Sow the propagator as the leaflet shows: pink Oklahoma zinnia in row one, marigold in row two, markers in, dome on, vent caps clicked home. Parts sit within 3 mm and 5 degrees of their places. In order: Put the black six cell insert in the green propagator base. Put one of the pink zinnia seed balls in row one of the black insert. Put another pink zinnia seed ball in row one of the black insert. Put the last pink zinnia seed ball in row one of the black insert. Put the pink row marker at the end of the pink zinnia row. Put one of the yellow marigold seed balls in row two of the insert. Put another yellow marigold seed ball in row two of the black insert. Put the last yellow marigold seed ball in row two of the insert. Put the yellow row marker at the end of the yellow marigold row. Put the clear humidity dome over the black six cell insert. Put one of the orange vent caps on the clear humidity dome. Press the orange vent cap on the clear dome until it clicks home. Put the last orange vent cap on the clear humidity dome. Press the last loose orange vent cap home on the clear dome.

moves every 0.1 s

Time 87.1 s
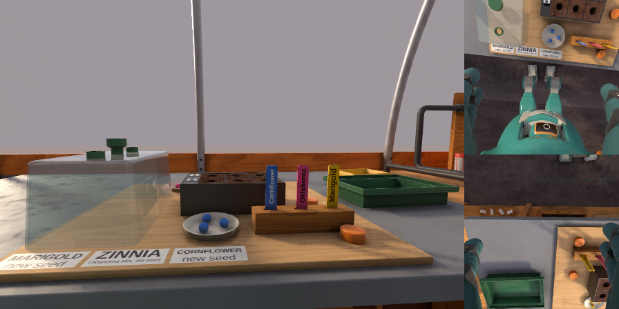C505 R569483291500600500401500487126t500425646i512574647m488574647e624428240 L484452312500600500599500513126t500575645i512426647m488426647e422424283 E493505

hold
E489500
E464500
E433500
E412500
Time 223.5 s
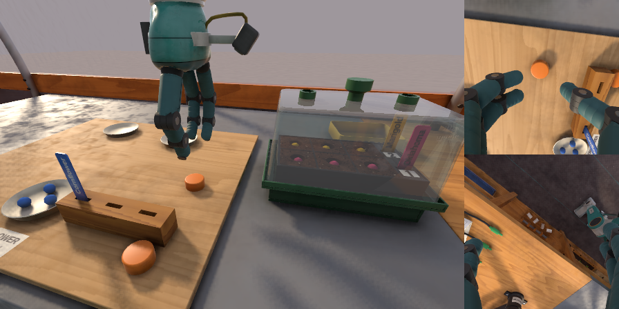C528 R628496202500600500411500454126t500425646i512574647m488574647e608463134 L485528315500600501479501402039t500529645i512472647m488473646e411460312 E518529

L498526501
L500520500
L500514500
L500508500
hold
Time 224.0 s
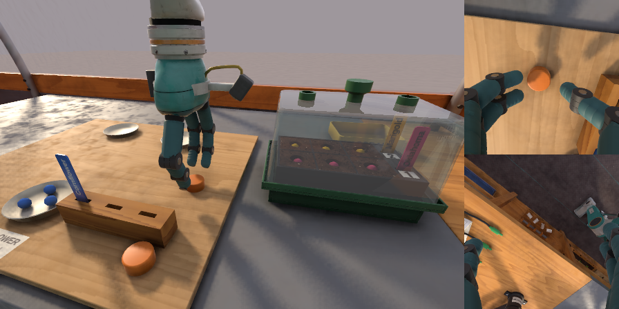C528 R628496202500600500411500454126t500425646i512574647m488574647e608463134 L484540315500600500479500402039t500529645i512472647m488473646e411465312 E518529

hold
L501503502499500500500
L501506503
L500507502
L500506501
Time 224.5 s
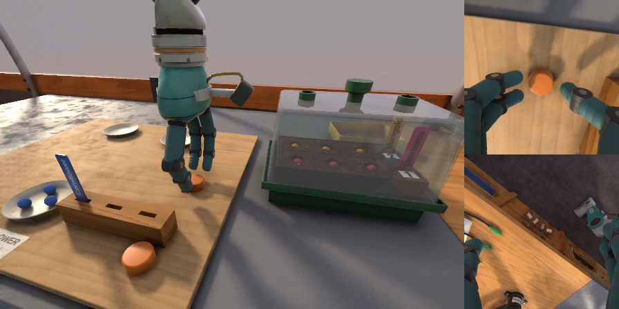C528 R628496202500600500411500454126t500425646i512574647m488574647e608463134 L485542316500600500479500402039t500529645i512472647m488473646e412467313 E518529

L500507500
L501508499
L500506500
L500502500
hold
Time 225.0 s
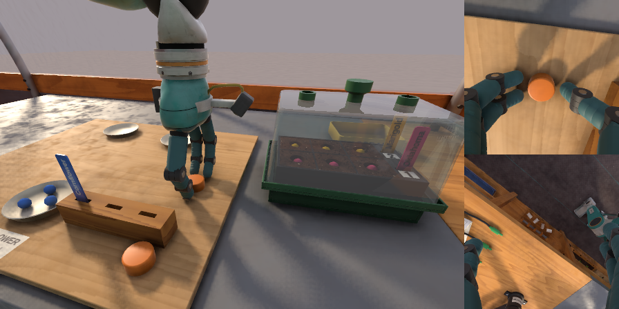C528 R628496202500600500411500454126t500425646i512574647m488574647e608463134 L485545316500600500479500402039t500529645i512472646m488473646e412468313 E518529

L500500500
Lt500497500i500504500m500504500
Lt500489500i500512500m500511500
Lt500489500m500511500
Lt500489500i500512500m500511500
Lt500499499i500501499m500501499
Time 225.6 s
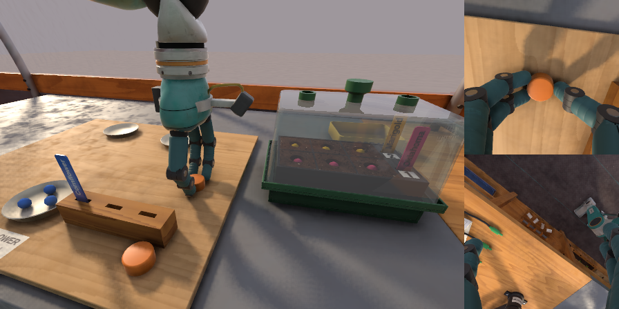C528 R628496202500600500411500454126t500425646i512574647m488574647e608463134 L485545316500600500479500402022t500521646i512481647m488481647e412468313 E518529

Lt500493497i500504498m500504498
Lt500487494i500508496m500508496
Lt500486494i500510496m500510496
Lt500486495i500511497m500511497
Li500511497m500511497
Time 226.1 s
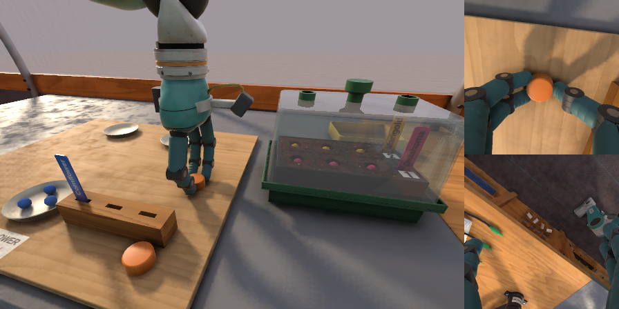C528 R628496202500600500411500454126t500425646i512574647m488574647e608463134 L485545316500600500479500402021t500519645i512482646m488481646e412468313 E518529

hold
hold
L500498500
L501490500
L501480501
L503471501
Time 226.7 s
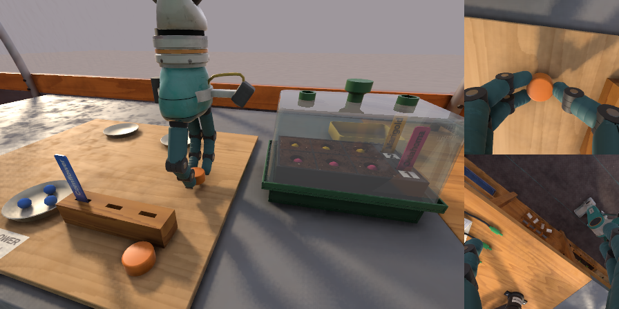C528 R628496202500600500411500454126t500425646i512574647m488574647e608463134 L485541316500600500479500402021t500520645i512482646m488481646e412466313 E518529

L507465500
L512460500
L518456501e515477504
L526457504
L533460506
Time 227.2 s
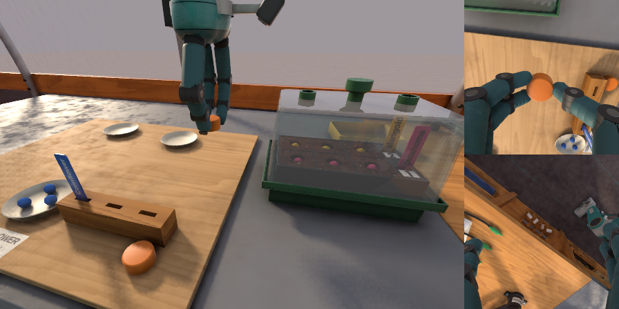C528 R628496202500600500411500454126t500425646i512574647m488574647e608463134 L493519317500600500479500402021t500520645i512482646m488481646e419455314 E518529

L540464506
L544468505
L544473506
L542478508
L538487508
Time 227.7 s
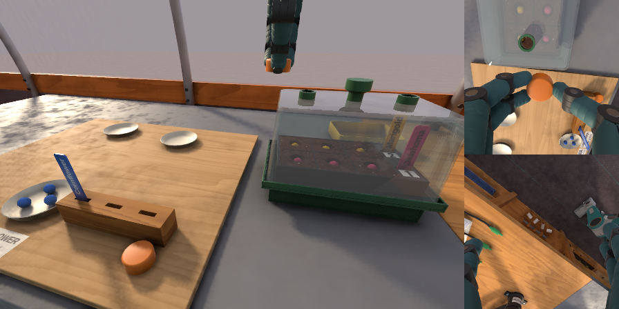C528 R628496202500600500411500454126t500425646i512574647m488574647e608463134 L515503321500600499479499402021t500520645i512482646m488481646e441449316 E518529

L532496507
L520508505
L510516503
L503517502
L501512500
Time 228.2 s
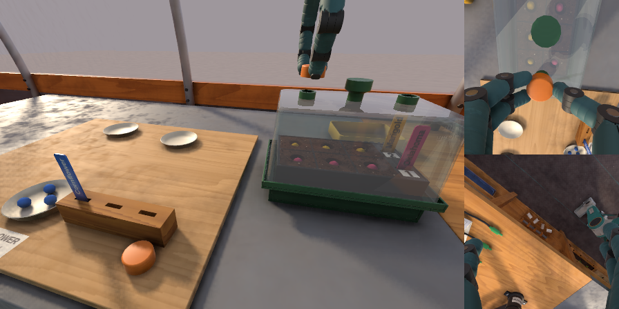C528 R628496202500600500411500454126t500425646i512574647m488574647e608463134 L525507323500600499479499402021t500520645i512482646m488481646e451452316 E518529

L500506500
hold
hold
hold
L498501499
L497501498501499500500
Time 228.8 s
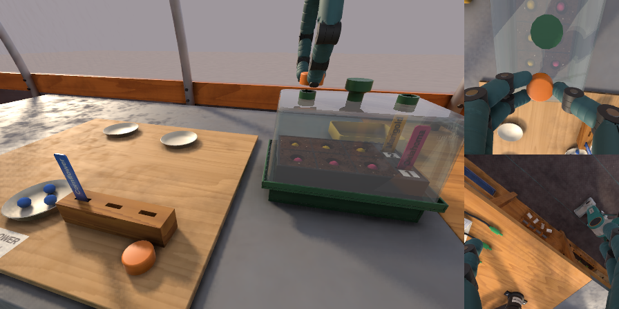C528 R628496202500600500411500454126t500425646i512574647m488574647e608463134 L525508323500600500479500402021t500520645i512482646m488481646e451453316 E518529

L497501498
hold
hold
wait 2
L500501500499501500500
L500503500
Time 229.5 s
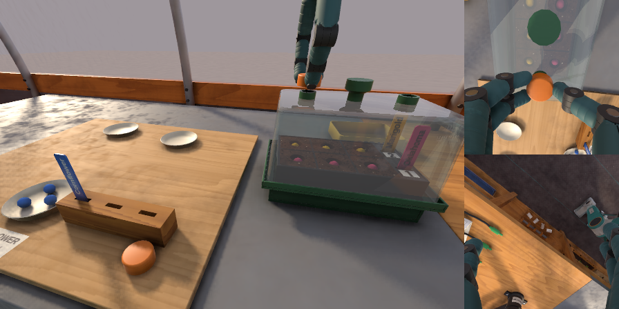C528 R628496202500600500411500454126t500425646i512574647m488574647e608463134 L524509322500600500480500402021t500520645i512482646m488481646e450453316 E518529

L500505499
L500506499
L500506500
L500505500
L500505500
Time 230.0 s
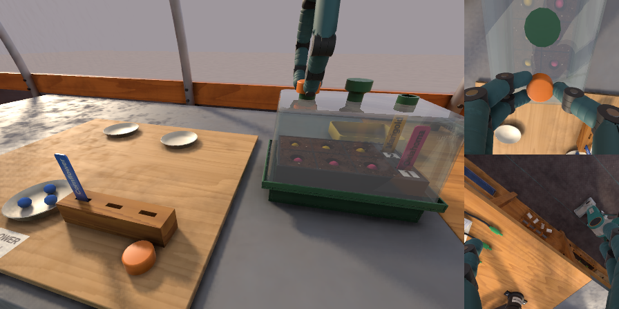C528 R628496202500600500411500454126t500425646i512574647m488574647e608463134 L524511322500600500479500402020t500520645i512482646m488482646e450454316 E518529

hold
L500500500
hold
hold
hold
hold
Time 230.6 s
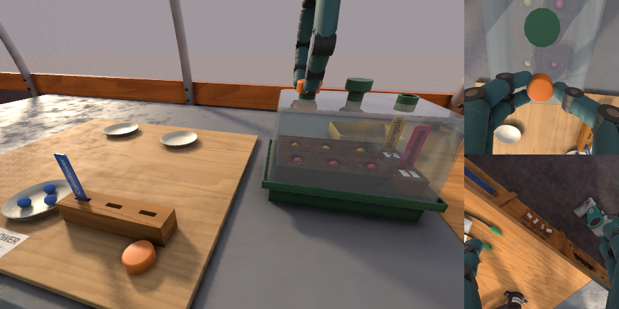C528 R628496202500600500411500454126t500425646i512574647m488574647e608463134 L524511322500600500479500402020t500520645i512482646m488482646e450454316 E518529

hold
L501497501
L500493502
L500494501500499499500
hold
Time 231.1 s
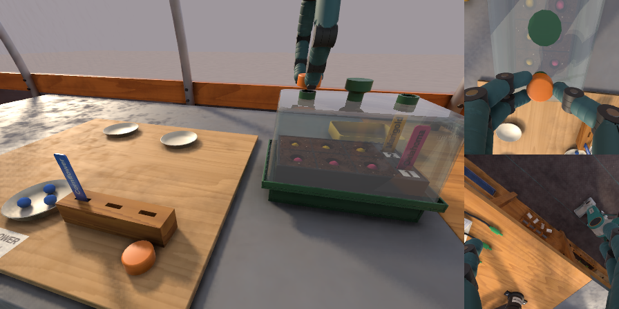C528 R628496202500600500411500454126t500425646i512574647m488574647e608463134 L524509322501600500480500402020t500520645i512482646m488482646e450453316 E518529

L500500500500500500500
hold
hold
L500501500
L501502500500500501500
L501504500
